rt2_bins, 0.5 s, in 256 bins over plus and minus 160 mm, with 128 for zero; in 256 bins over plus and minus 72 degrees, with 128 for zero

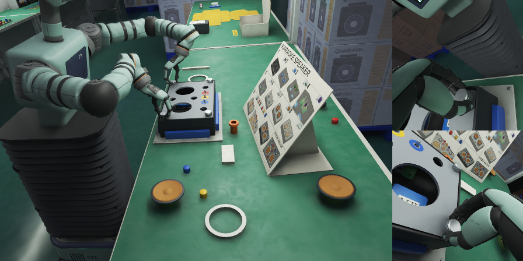R 457 -132 98, 1 0 -100, 92 -40 1, 19, tips 13 23 104, 18 55 106, 3 55 106. L 457 147 98, -1 0 -100, 76 65 -1, 19, tips 14 -23 104, 18 -54 106, 3 -55 105. Base. Camera 672 -1042 612, -10 83 -54, 99 5 -9

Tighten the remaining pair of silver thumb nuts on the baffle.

0 126 128 128 128 129 194 148 128 122 128 128 136 128 128 134 128 128 127 128 129 128 193 150 128 133 128 128 122 128 128 122 128 128 128 128
